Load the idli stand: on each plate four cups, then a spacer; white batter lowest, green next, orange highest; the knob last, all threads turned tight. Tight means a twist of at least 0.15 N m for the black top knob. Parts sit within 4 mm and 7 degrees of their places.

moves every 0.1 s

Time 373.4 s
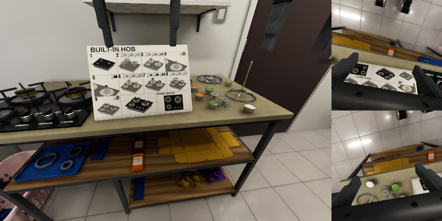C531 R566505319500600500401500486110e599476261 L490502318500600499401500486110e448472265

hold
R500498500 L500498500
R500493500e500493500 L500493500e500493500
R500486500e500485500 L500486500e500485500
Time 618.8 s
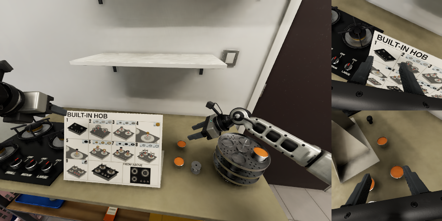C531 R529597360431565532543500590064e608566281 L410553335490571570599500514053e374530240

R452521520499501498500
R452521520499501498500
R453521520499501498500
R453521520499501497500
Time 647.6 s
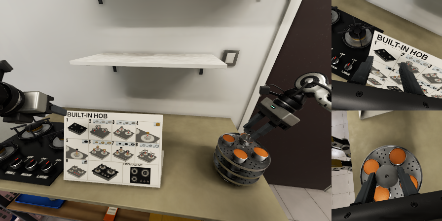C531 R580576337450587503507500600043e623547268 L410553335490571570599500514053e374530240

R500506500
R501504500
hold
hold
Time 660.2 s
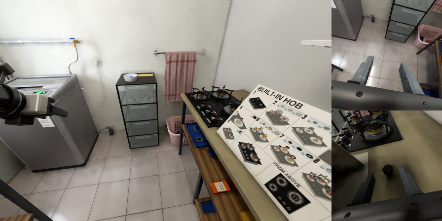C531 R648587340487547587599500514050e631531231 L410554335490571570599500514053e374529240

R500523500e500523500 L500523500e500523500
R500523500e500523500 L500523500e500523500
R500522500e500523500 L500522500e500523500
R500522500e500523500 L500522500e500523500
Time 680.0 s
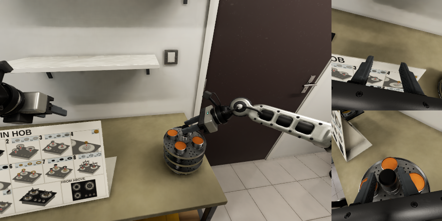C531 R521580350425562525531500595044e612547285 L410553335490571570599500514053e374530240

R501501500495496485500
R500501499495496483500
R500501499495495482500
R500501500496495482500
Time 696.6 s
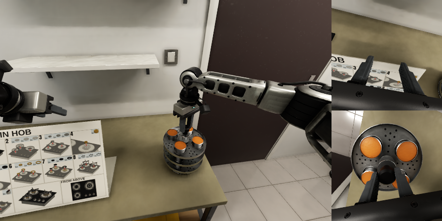C531 R523583350500600500422500437032e582531308 L410553335490571570599500514053e374530240

R500500500500523500500
R500500500500538500500
R500500500500549500500
R500500500500554500500
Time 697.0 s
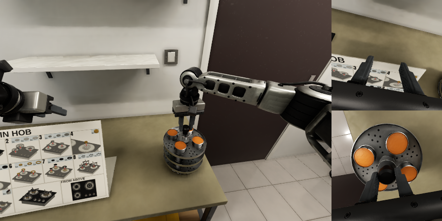C531 R523583350500600500400500491032e582532308 L410553335490571570599500514053e374530240

R500500500500555500500
R500501500500555500500
R500501500500555500500e500498500
R500501500500556500500
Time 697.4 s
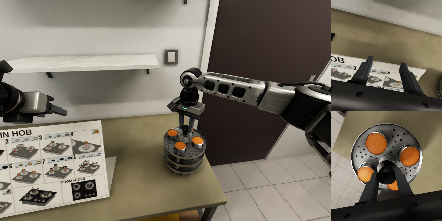C531 R523583350500600500425500566032e582532308 L410553335490571570599500514053e374530240

R500501500500556500500
R500501500500555500500
R500501500500555500500
R500501500500555500500
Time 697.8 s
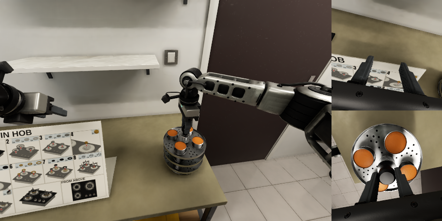C531 R523583350500600500496500600032e582532308 L410553335490571570599500514053e374530240

R500501500500555500500
R500501500500555500500e501497499
R500501499500556500500
R500501499500556500500
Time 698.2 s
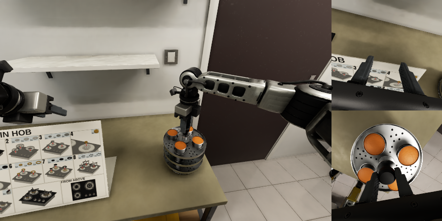C531 R523583350500600500570500571032e581531308 L410553335490571570599500514053e374530240

R500501499500555500500
R500501499500555500500
R500501499500555500500
R500501499500555500500
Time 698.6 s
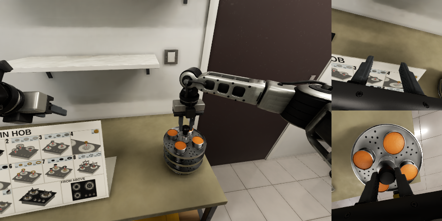C531 R523583350500600500600500499032e581531308 L410553335490571570599500514053e374530240

R500501499500555500500
R500501499500555500500
R500501499500555500500
R499501499500555500500e501496499
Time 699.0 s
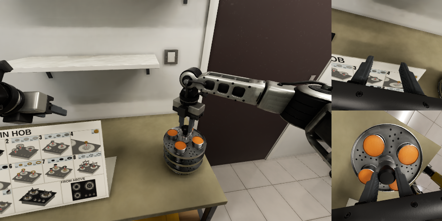C531 R523583350500600500568500427032e581531308 L410553335490571570599500514053e374530240

R499501499500555500500
R499501499500555500500
R499501499500554500500
R499501499500544500500
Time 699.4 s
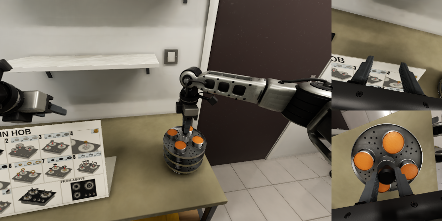C531 R523582350500600500496500400032e581530308 L410552335490571570599500514053e374530240

R499501500500532500500
R499501500500517500500
hold
hold
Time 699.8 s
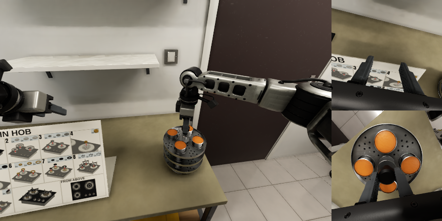C531 R523582350500600500475500403032e581530308 L410552335490571570599500514053e374530240

R499501500500500500512
hold
hold
R500500500
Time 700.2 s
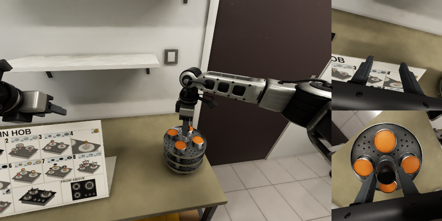C531 R523583350500600499475500403044e581530308 L410553335490571570599500514053e374530240

R501500500501498500500
R500500500501489500500
R500500500500477500500
R500500500499463500500
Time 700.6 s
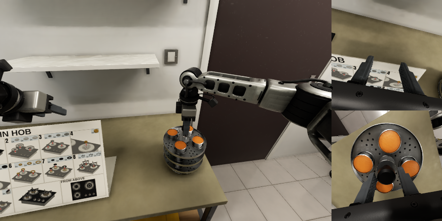C531 R523583350500600500498500400044e582530308 L410552335490571570599500514053e374530240

R500500500500453500500
R500500500500448500500
R500500500500447500500
R500500500500447500500
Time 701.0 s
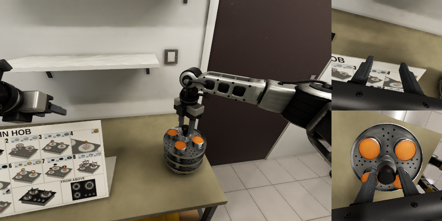C531 R523583350500600500567500426044e581531308 L410552335490571570599500514053e374530240

R500500500500447500500
R500500500500447500500
R500500500500447500500
R500500500500447500500
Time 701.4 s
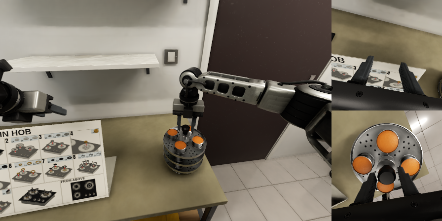C531 R523583350500600500600500494044e581531308 L410552335490571570599500514053e374530240

R500499500500447500500
R500499500500447500500e500497500
R500500500500447500500
R500500500500447500500
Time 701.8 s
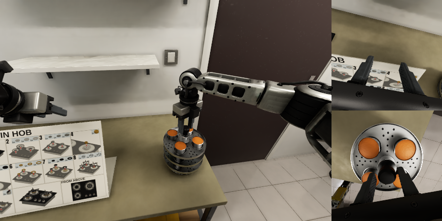C531 R523583350500600500575500566044e581531308 L410553335490571570599500514053e374530240

R500501500500447500500
R500500501500447500500
R500500500500447500500
R500499500500447500500
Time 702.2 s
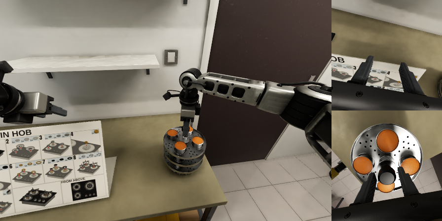C531 R523583350500600500507500600044e581532308 L410553335490571570599500514053e374530240

R500499500500447500500
R500500500500447500500
R500500500499446500500
R500500500499446500500
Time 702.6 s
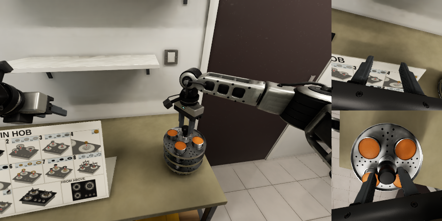C531 R523583350500600500434500575044e581532308 L410553335490571570599500514053e374530240

R500500500500447500500
R500500500500447500500
R500500500500447500500
R500500500500447500500
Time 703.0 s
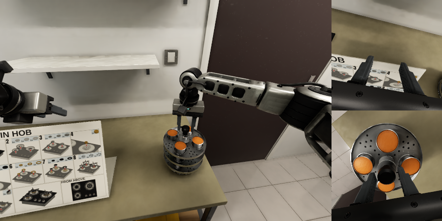C531 R523583350500600500400500507044e582532308 L410553335490571570599500514053e374530240

R500500500500449500500
R500500500500458500500
R500500500500469500500
R500500500500483500500
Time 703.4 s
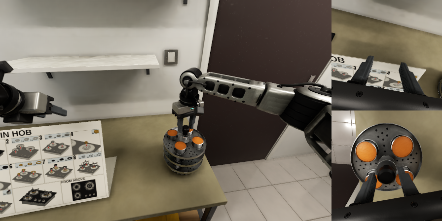C531 R523583350500600500411500454044e582532308 L410553335490571570599500514053e374530240

hold
hold
R500500500500500500460
R500500500500500500460
R500500500500500500460
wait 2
